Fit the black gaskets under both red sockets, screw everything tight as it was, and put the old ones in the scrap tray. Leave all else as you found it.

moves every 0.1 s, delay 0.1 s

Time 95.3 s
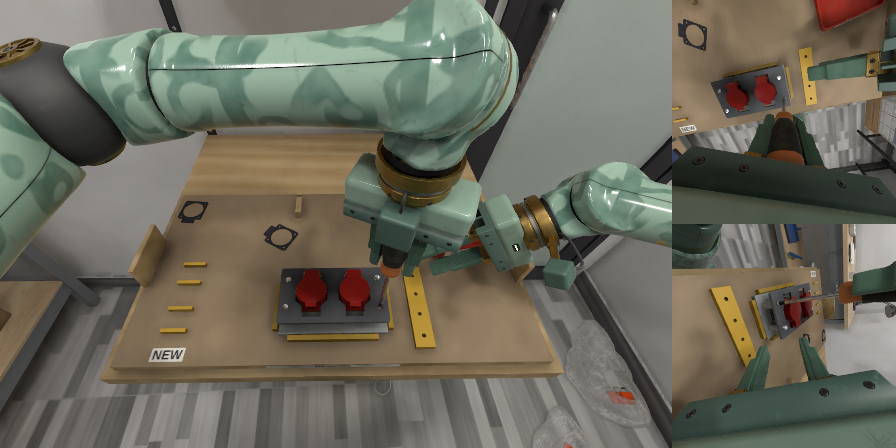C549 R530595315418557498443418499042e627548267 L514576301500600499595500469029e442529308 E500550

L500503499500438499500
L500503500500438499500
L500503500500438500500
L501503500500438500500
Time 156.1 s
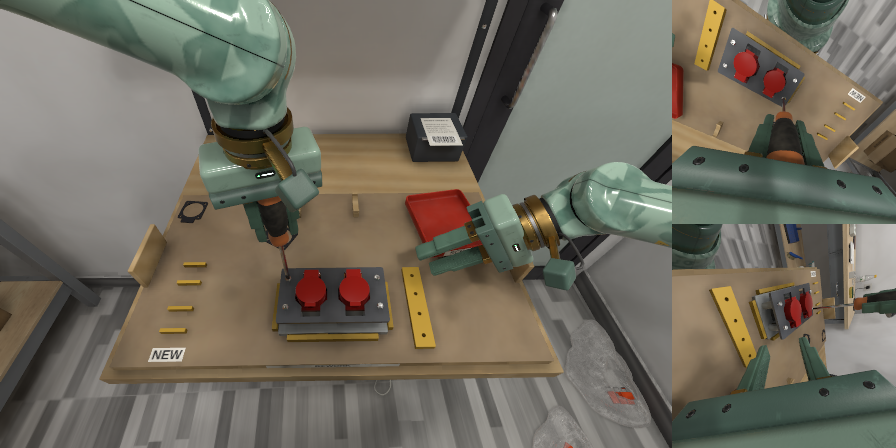C549 R530595315418557498443418499042e627548267 L479575312499600500409499459029e418489289 E500550

hold
hold
R500488500 L500498500500487500500e500500500
R500475500500500500507 L500493500500478500500e497500499
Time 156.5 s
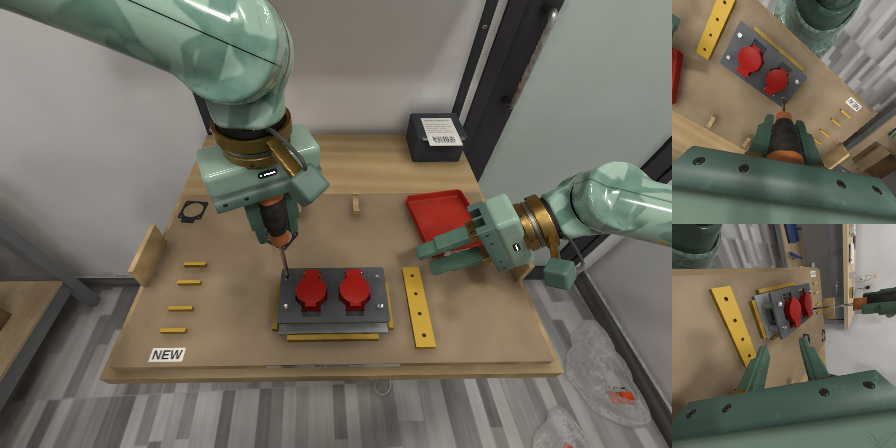C549 R530594315418557498443418499042e627548267 L479576312500600500411500455029e418489289 E500550

R497463501503497499500 L500487499500483500500
R493459503508492499500 L500484499500494499500
R486463507518483497500 L502484502500504497500
R479472512527475495500 L504488506500511493500
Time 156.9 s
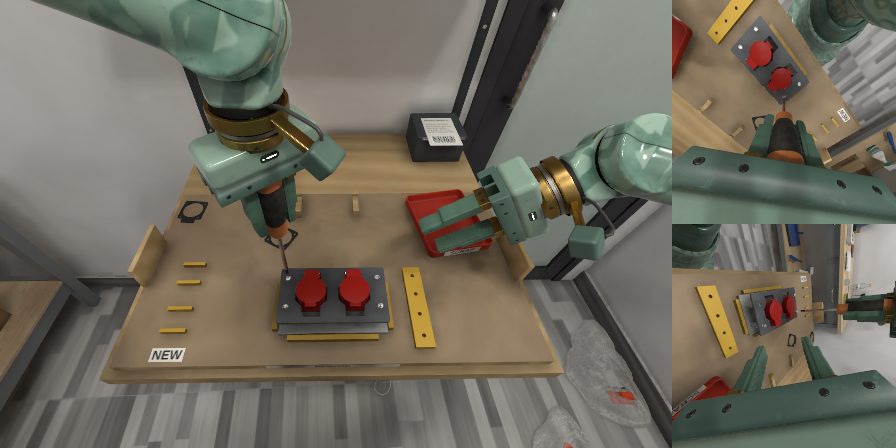C549 R527577317420560496442421481049e625542271 L479570312501600500420501441029e415487288 E500550

R474480516533470495500 L508495511501515487500
R472484516535468495500 L511500514502515482500
R472486516536467494500 L514503516504514478500
R473486516535468494500 L516504518505513476500
